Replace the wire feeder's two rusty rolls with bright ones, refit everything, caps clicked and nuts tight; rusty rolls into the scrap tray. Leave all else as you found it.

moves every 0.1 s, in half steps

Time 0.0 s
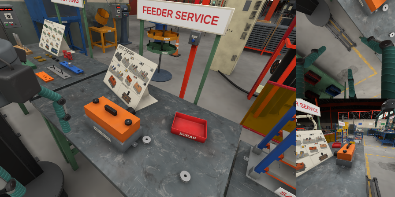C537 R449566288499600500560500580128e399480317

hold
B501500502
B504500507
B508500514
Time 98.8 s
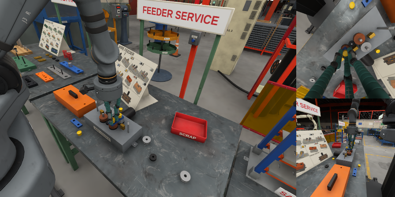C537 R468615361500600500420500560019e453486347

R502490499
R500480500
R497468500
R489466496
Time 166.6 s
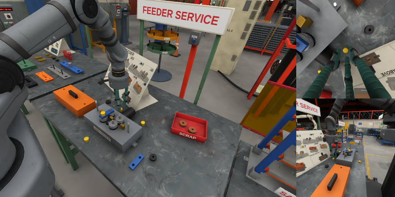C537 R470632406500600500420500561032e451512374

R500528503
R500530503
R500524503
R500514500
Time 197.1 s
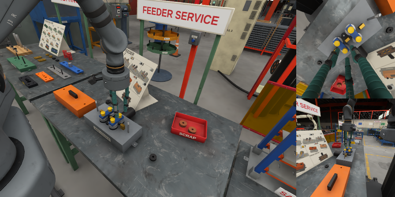C537 R473608370500600500422500562045e447487346

R431472544500514500500
R418480554500516500500
R413486557500516500500
R415490556500516500500
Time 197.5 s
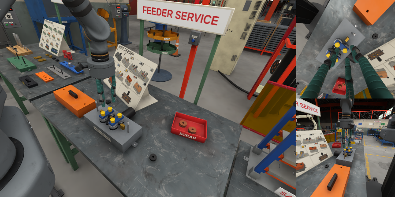C537 R457603381500600500430500571045e434485349

R415496556500516500500
R415504556501516502500
R413510557501516502500e447526527
R415512556501516502500
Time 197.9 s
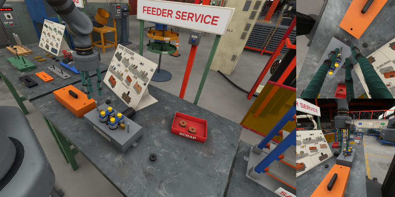C537 R438604394501600499439501579045e422488355

R415514556501516502500
R416516558501516502500
R417518556503516500500
R416520555503516500500
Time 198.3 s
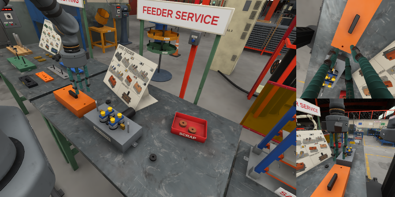C537 R419607406501600499450501586045e411495362

R419518552501516502500
R425520550501514502500
R444524539503512500500
R468532521503508500500
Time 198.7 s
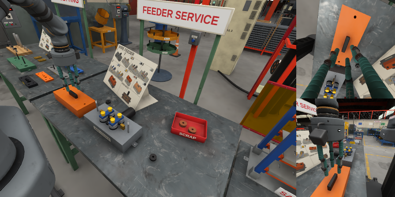C537 R403612416501600499460501591045e402503369

R487526510
R498512504
R501502502
R502500499501500502500
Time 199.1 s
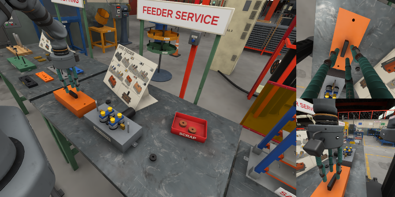C537 R402616417501600500461501592045e401506370

hold
hold
hold
R498520501
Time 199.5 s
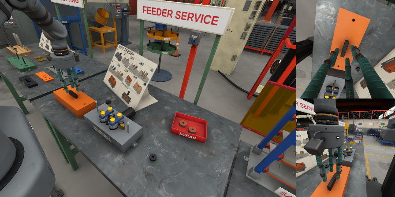C537 R402616417500600500461500592045e402505370

R497538502
R498542501
R501534502
R500518500
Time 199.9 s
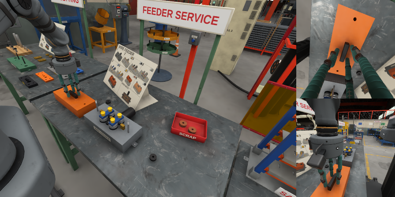C537 R401624417500600500461500592045e401511373

R500506500
hold
R500500500500500500465
hold
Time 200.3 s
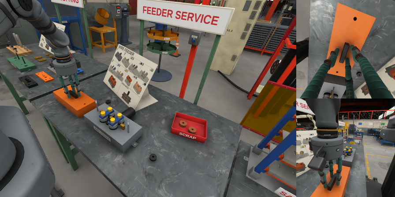C537 R401625417500600500461500592045e401511373

hold
hold
hold
hold
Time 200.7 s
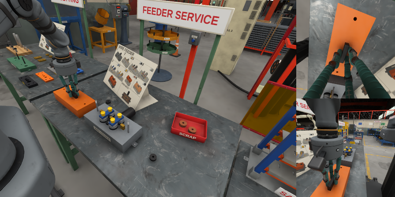C537 R401625417500600500461500592026e401511373

hold
hold
hold
hold
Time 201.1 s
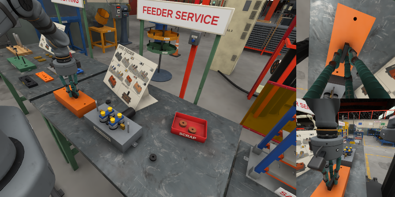C537 R401625417500600500461500592025e402511373

R502478499
R506454495
R519432486
R534416475e515444459
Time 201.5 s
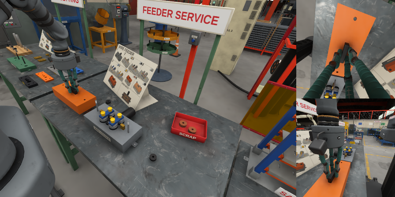C537 R404614415500600500461500592025e402505370

R542406469e520438453
R544406465
R554412462
R562422456
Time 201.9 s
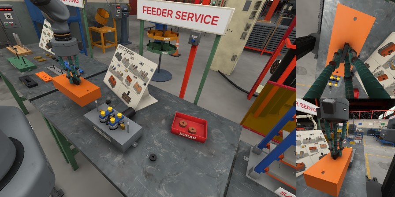C537 R415594408500600501461499592025e407491359

R573442448
R583464441
R588482437
R591492438
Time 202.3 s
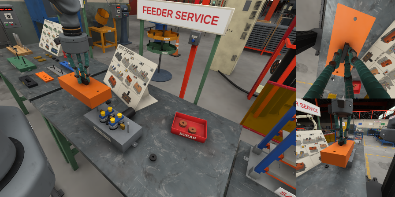C537 R433587395500600501461499592025e415482348

R592496436
R591496435
R591494435
R589496436
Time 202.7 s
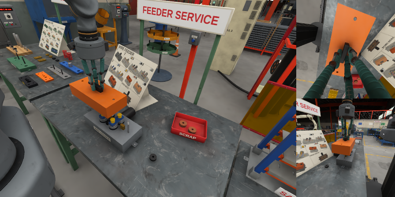C537 R452587381500600501461499592025e425478341

R586504438e540500480
R578518444
R548548464
R519574486
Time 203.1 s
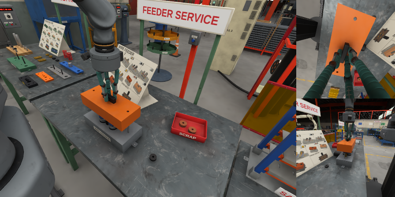C537 R466594371499600500461499592025e435479339

R502570499
R497550502
R497524500
R499506498
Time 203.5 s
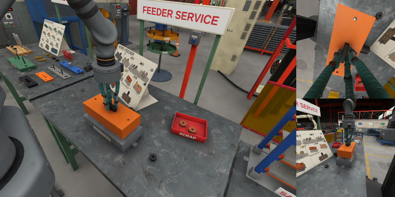C537 R466604371500600500461500592025e439484344

hold
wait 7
R499500498
R500504497
R502508499
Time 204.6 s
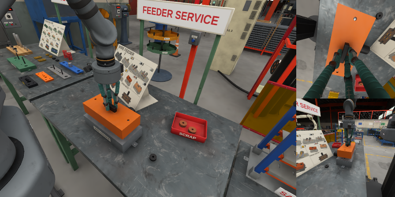C537 R466604371500600500461500592025e440485344

R500508500
R500508500
R499508498
R499508498
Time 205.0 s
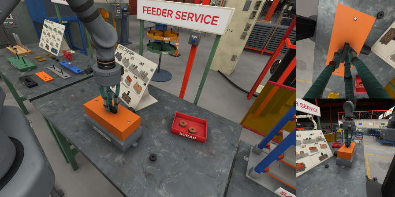C537 R466607371500600500461500592025e441486345

R500508500
R500508500
R500508500
R500508500
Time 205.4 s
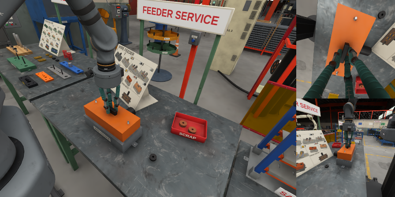C537 R466609371500600500461500592025e441487346

R500504500
R500502500
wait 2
R500498500500500500500
hold
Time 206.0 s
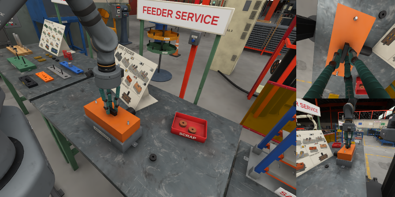C537 R466609371499600499461500592025e442488347

hold
hold
R501500502500500500520
hold
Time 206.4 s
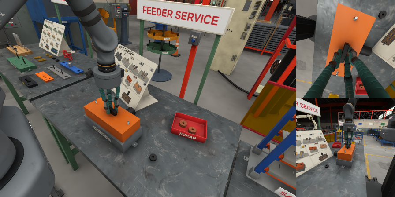C537 R466609371499600499461500592026e442488347

R500500500
hold
hold
hold
